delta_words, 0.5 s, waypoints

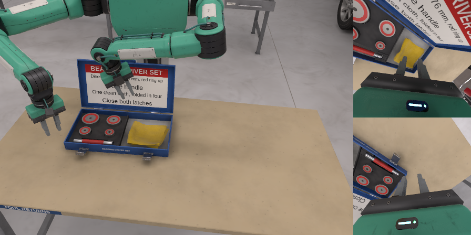R -421 719 765, 0 100 0, -73 0 -68, 30. L -175 677 939, 31 95 9, 89 -32 32, 29. Base. Camera 876, 2 65 76, 100 -3 0

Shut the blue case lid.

R right 0 L left 7 up 92 away 72 tipnear 8 ccw 37 tipleft 11 open 5 B500499500
